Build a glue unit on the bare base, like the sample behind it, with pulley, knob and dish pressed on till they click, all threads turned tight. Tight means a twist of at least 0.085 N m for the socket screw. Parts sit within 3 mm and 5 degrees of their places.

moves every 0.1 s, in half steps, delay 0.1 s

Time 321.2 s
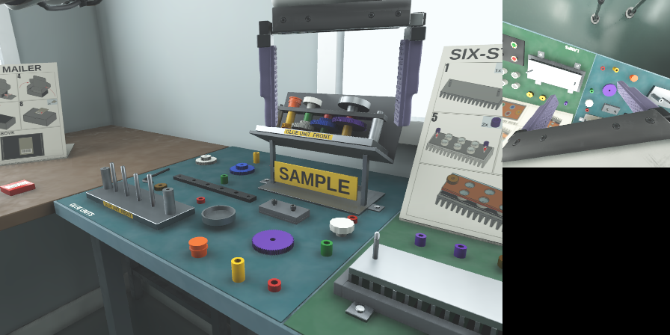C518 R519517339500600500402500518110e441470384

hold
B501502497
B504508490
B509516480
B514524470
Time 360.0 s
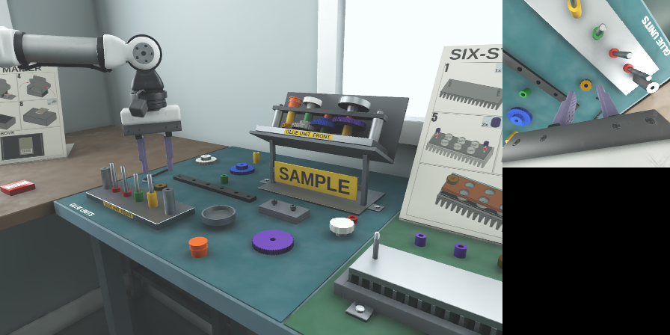C518 R450558434500600500403500475039e365492402

R500546503
R500540500
R500526500
R500512500
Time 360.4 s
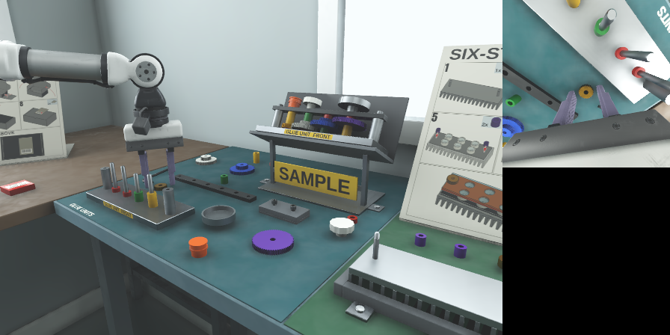C518 R450566434500600500403500475039e366496402

hold
hold
hold
R500500500500500500461
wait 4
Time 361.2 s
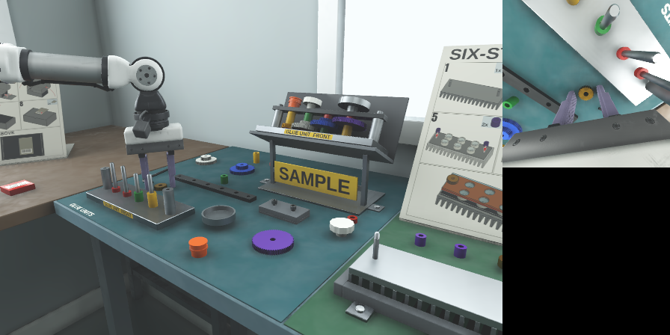C518 R450566434500600500403500475035e366496402

hold
hold
hold
R500492500
R500478500
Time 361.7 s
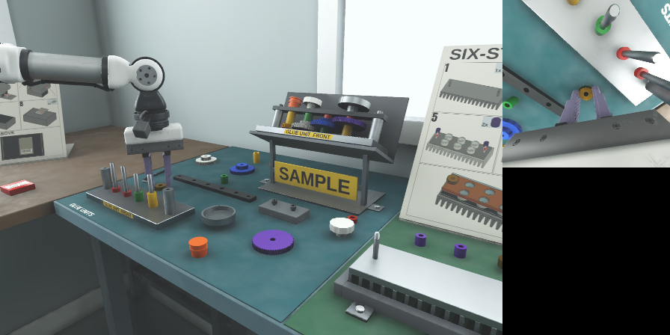C518 R450566434500600500403500475024e366496402

R499452499
R496428498
R481416491e481462485
R454424477e456468467
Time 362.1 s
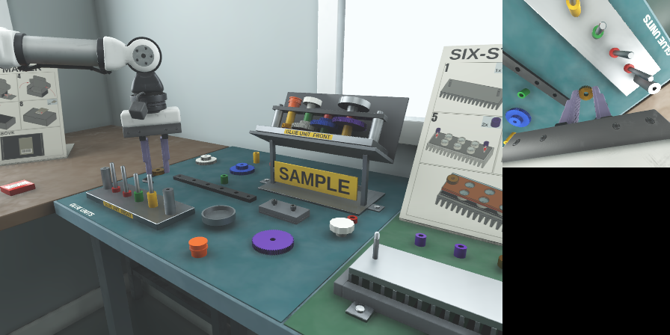C518 R448553433500600501403500475024e364489401

R434444463
R420462457
R427482459
R446496471
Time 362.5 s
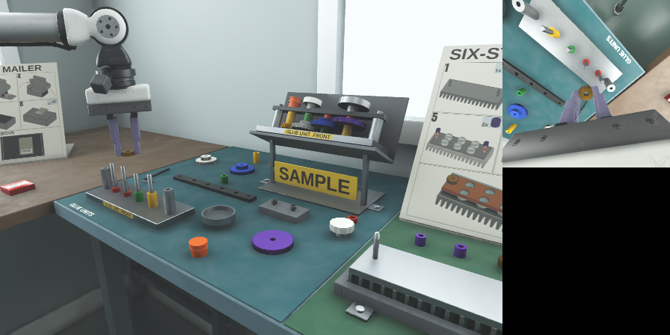C518 R434545425500600501403500475024e350485389

R471504486
R489506494
R499506499
hold
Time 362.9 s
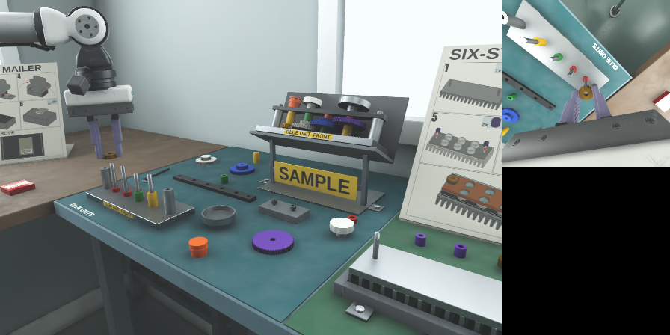C518 R430546423500600500403500475024e347486386

hold
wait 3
R500504500
R500510500
R500512500
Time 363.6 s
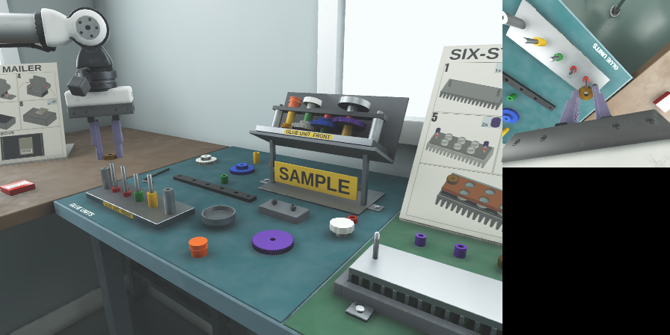C518 R430546423500600500403500475024e347486386

R500512500
R500512500
R500512500
hold
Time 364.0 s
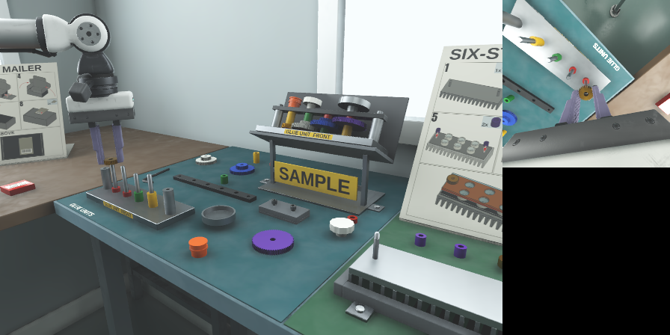C518 R430549423500600500403500475024e347487386

hold
hold
R500512500
R500528500
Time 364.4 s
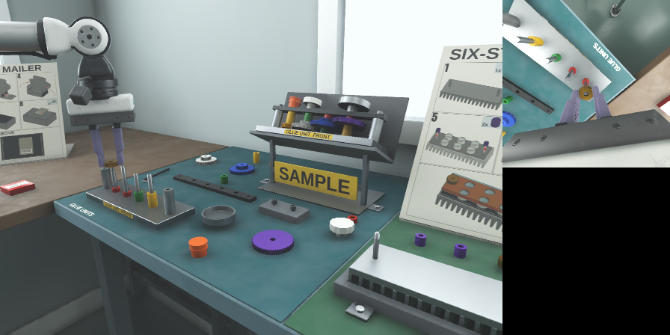C518 R430550423500600500403500475024e347488387

R500546500
R501552499
R501544499
R500528500500500500510
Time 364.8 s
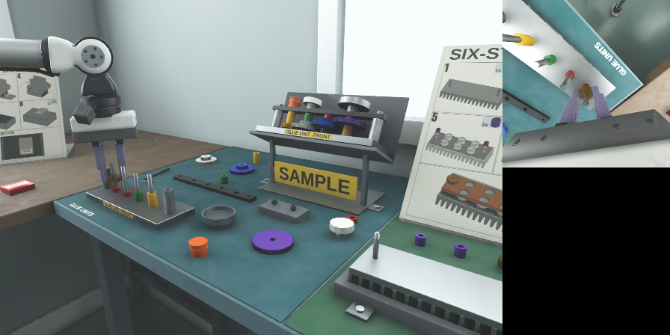C518 R430560423500600500403500475024e348492387

R500512500500500500508
hold
hold
hold
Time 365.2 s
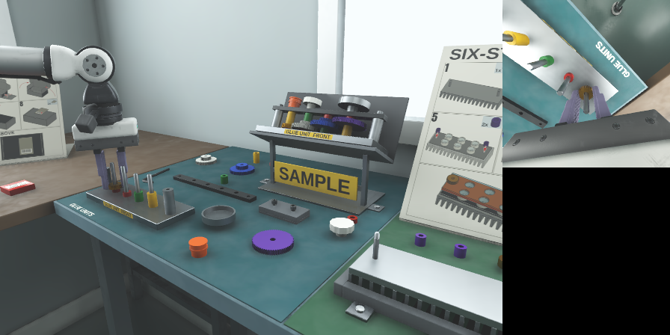C518 R430561423500600500403500475032e348493387

hold
R500498500
R500484500
R500466500
R499436501
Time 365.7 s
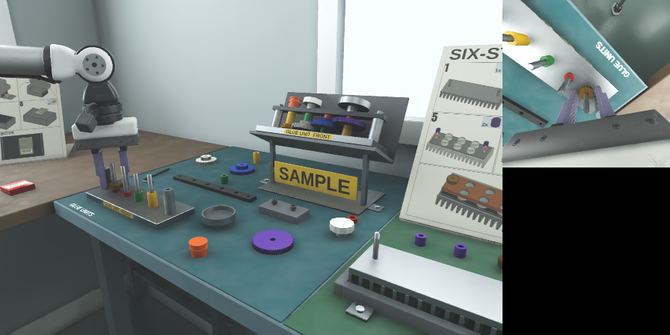C518 R430559423500600500403500475032e348491387

R501416504500500500507
R516418523
R533438548
R550474571
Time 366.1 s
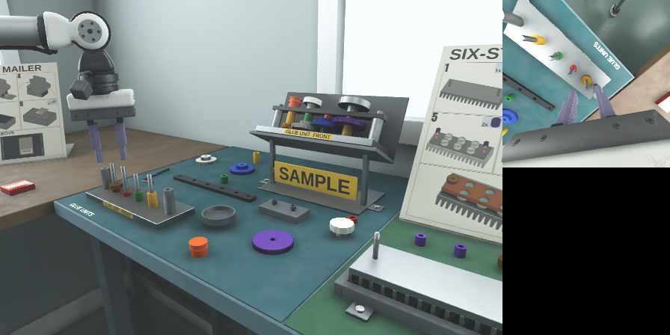C518 R432544426500600501403500475039e351484390

R560506583e571514562
R564524587
R564528590
R563526592
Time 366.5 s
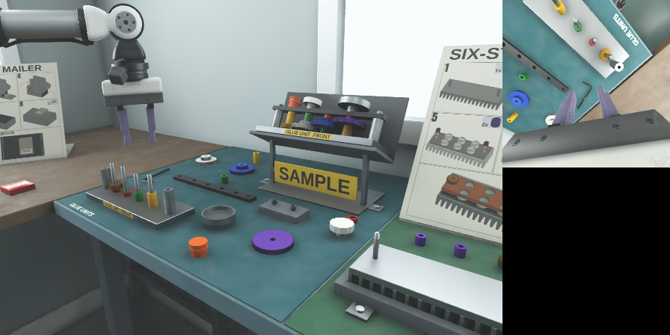C518 R444544443500600500403500475039e366486402

R564526590
R564528590501500501500
R563528589
R562528587
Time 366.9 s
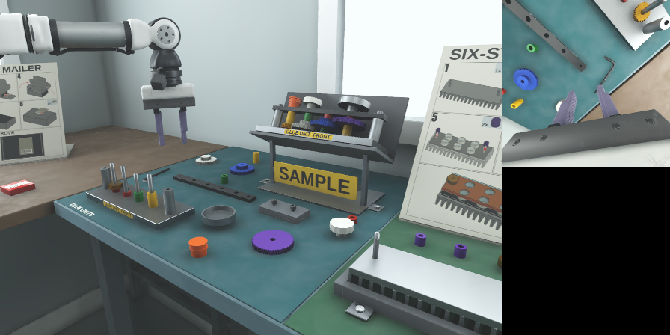C518 R457549462499600500403499475039e385489411

R558528583
R543528564
R527524541
R509516519
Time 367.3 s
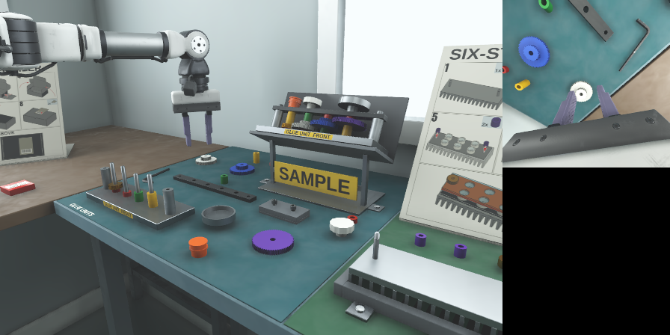C518 R468554476500600500403500475039e402493415

R503508506
R501504501500500500500
hold
R500502500
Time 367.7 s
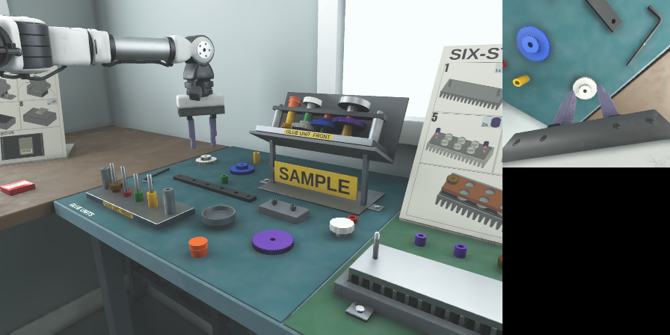C518 R469555478500600500403500475039e403494415

hold
hold
hold
R500510508
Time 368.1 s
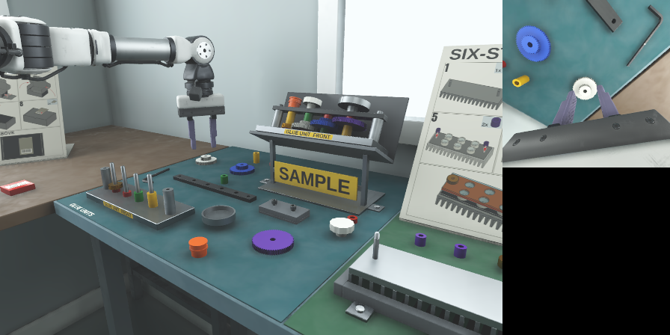C518 R469555478500600500403500475039e403494415

R501518516
R502522514
R503518506501502499500
R500518500
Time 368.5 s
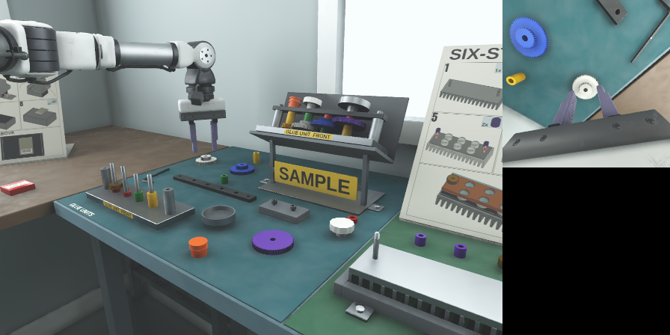C518 R469559480500600500403500475039e405496416

R499520501
R500520503
R500518503
hold
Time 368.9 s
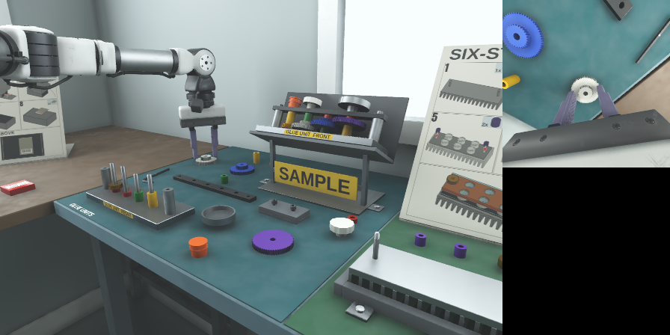C518 R469563480500600501403501476039e405498416

R500504500
hold
hold
R500500500500500500461
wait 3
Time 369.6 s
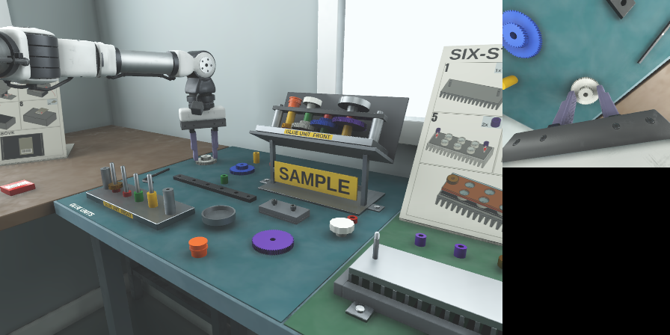C518 R469563481500600501403501476036e405498416

hold
hold
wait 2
R500490500
R500472500
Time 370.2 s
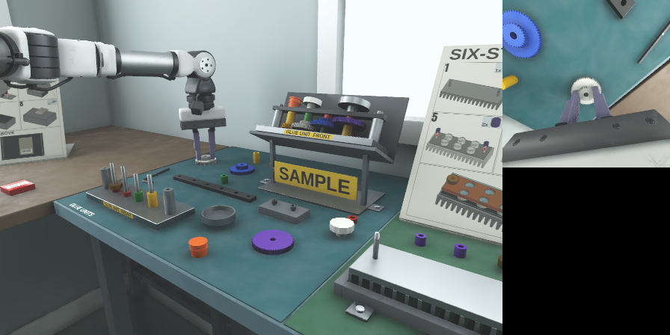C518 R469563481500600501403501476024e405498416

R495452488
R483436467
R468440439
R457456415
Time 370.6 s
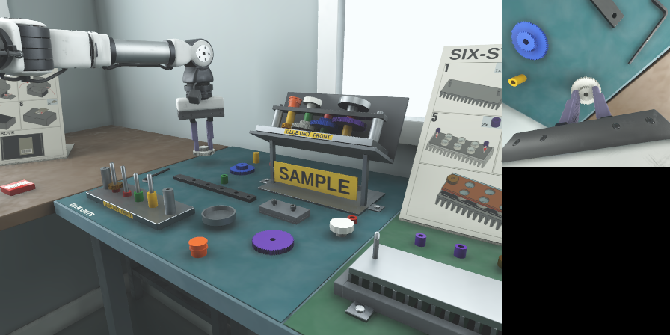C518 R467553476500600501403501476024e397491414

R452474398
R449480392
R448482393
R448480393e412488458
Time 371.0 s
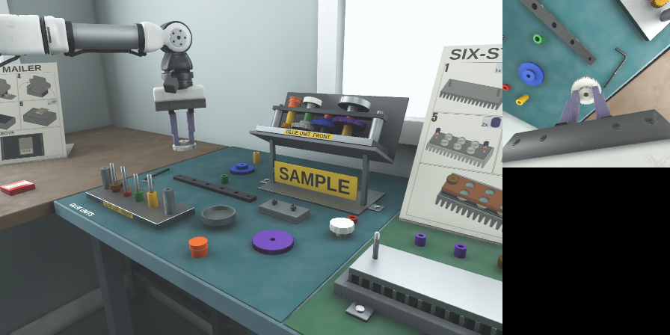C518 R457548456500600501403500476024e376487408

R448480393e418490456
R449480392e424490453
R448482393
R449482395500498500500
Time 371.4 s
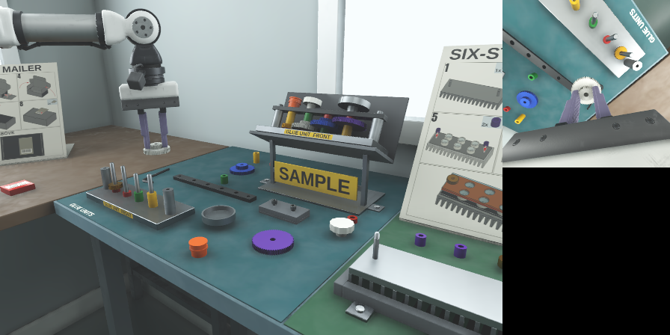C518 R446544434500600501403500476024e360485398

R455488410
R470498435
R485508463497500500500
R494508484
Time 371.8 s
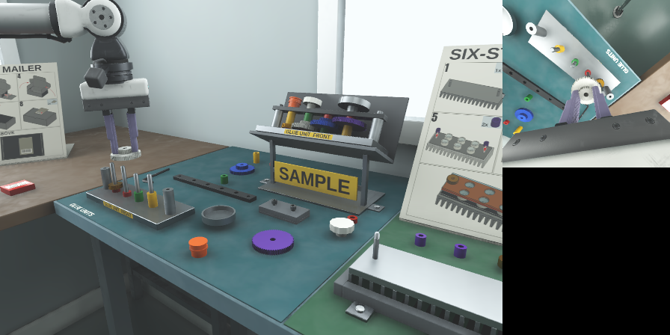C518 R438543418500600501403500475024e351484390

hold
R500502500
hold
hold
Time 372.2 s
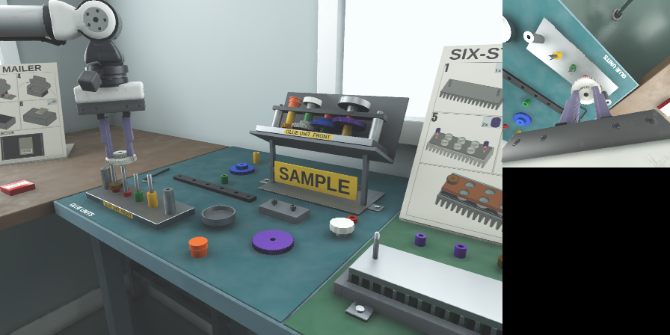C518 R438544417500600501403500475024e351484390

hold
hold
R500506500
R501510499
R501512499
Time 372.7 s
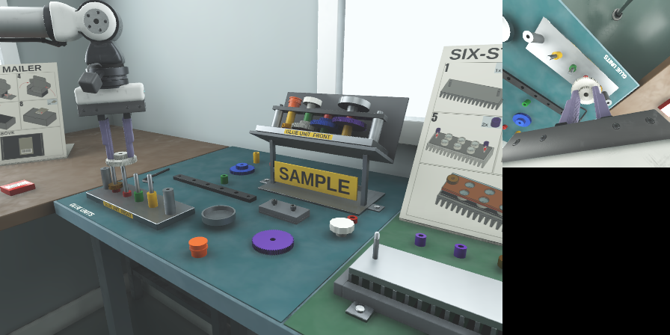C518 R438545417500600501403500475024e351484390

R501512499
R500512500
R500510500
R500508500
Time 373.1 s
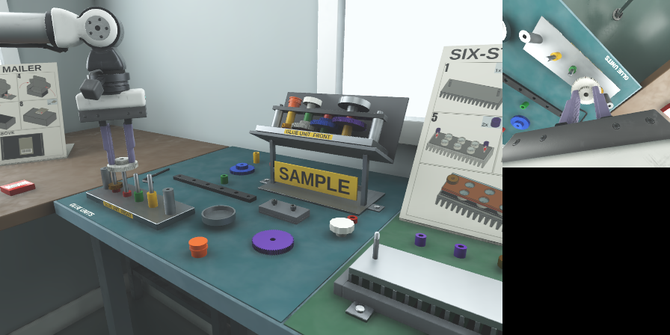C518 R438547417500600501403500475024e351486390

hold
R500500500
hold
R500502500
R500512500
R500526500
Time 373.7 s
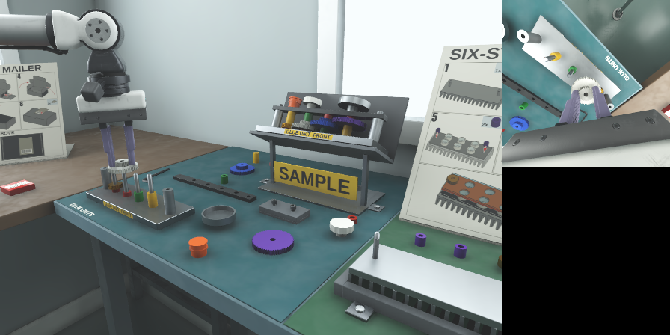C518 R438548417500600501403500475024e351486390

R501542499
R501552499
R501544499
R501530499
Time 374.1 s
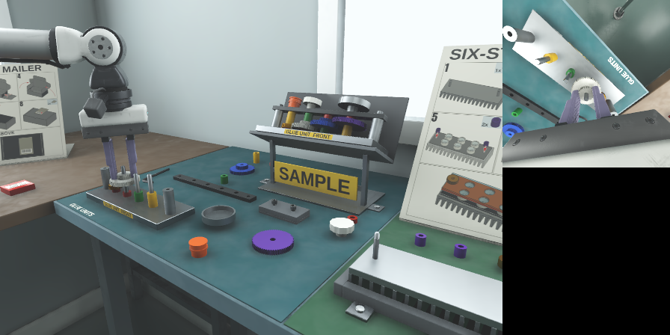C518 R438557417499600501403500475024e352490391

R501514499
hold
hold
R501502499500500500510
R501502499500500500508
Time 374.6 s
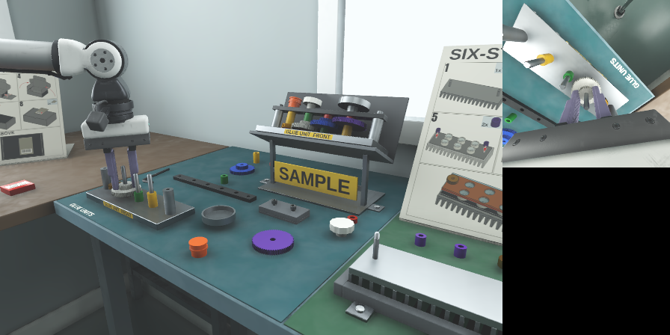C518 R438559417500600501403500475024e352491391

hold
hold
R500492500
R499478501
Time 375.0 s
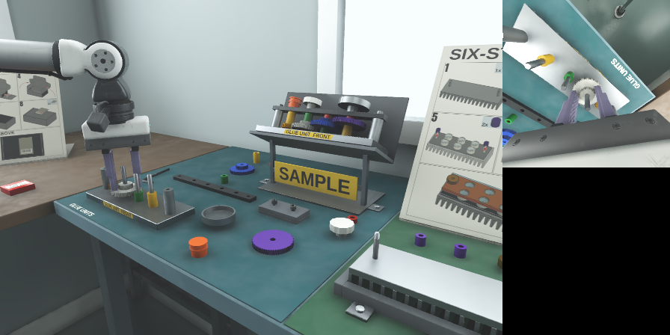C518 R438559416500600501403500475032e352491391

R500454503
R505428506
R523426519500502500509
R551450537500508500500
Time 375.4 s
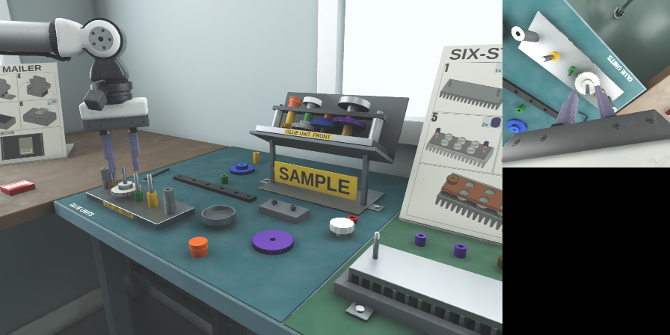C518 R440547418500600501403500475032e353485392

R574482554499512499500
R585506563497512500500
R585516566500512500500e590518559
R585518566501512501500e589518552
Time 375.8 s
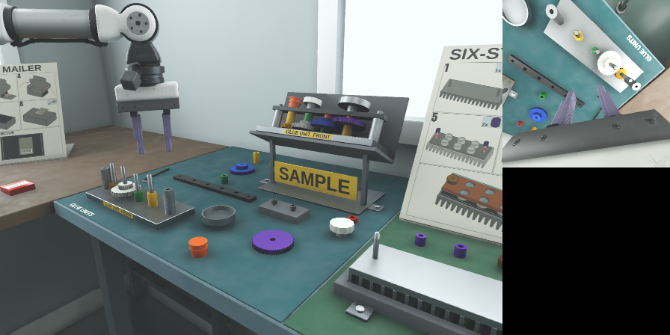C518 R456546430500600500401500483041e369485404

R585518566500512500500e592520546
R585520566500512500500
R585520566501512499500
R585520566503512500500
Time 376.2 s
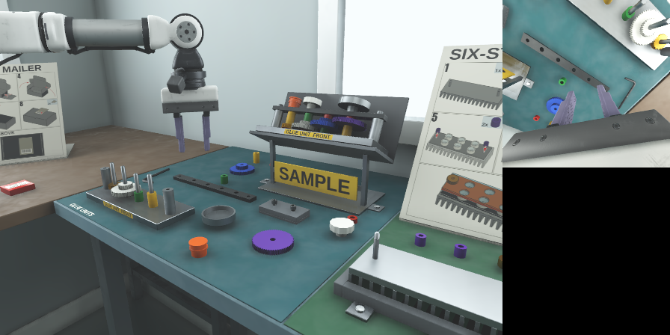C518 R473549444500600500400500492041e388489412

R585518566503512500500
R582520563501514499500
R567520552501512499500
R547522536
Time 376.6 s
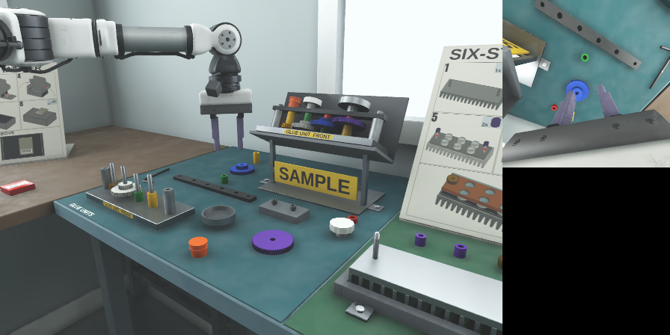C518 R489552456500600500400500501041e408491416

R525518521
R508512509
hold
R500502500
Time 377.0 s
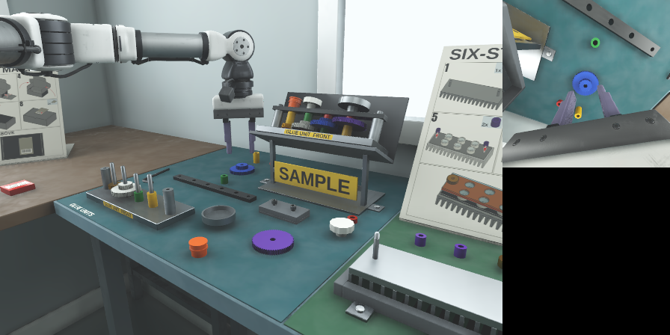C518 R492555458500600501400500501041e412493416

hold
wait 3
R500510500
R501520499
R503534500
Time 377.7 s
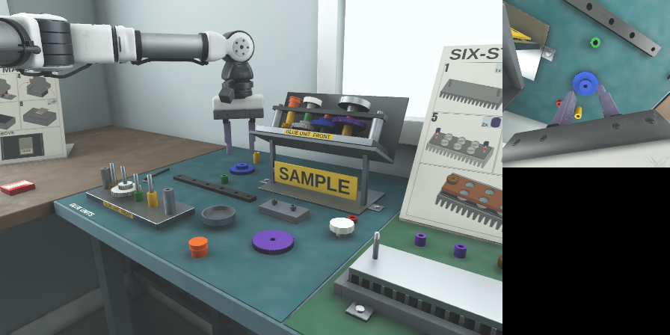C518 R493556458500600501400500501041e412494416

R503540500
R500536500
R500524500
hold
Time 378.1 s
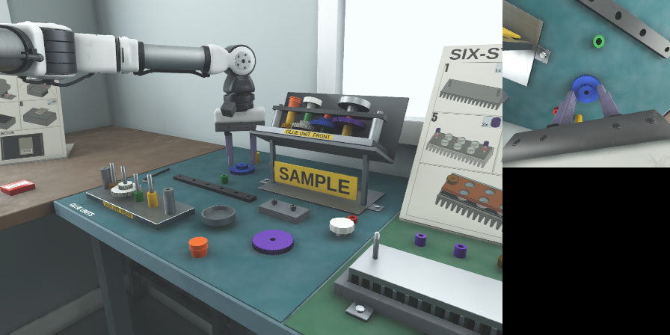C518 R493563458500600501400500501041e413497416

hold
R500500500
hold
R500500500500500500460
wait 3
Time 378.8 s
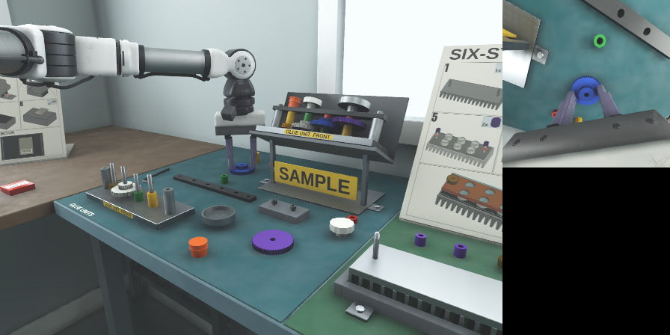C518 R493564458500600501400500501036e413497416

hold
hold
R500498500
R500484500
R497464497
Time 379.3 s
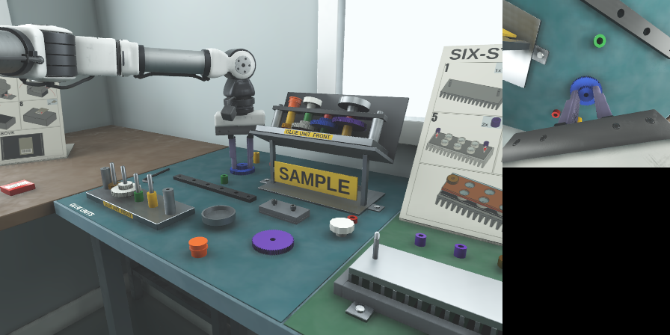C518 R493564458500600501400500501026e413497416

R484444485
R466436466
R446448444
R431468428
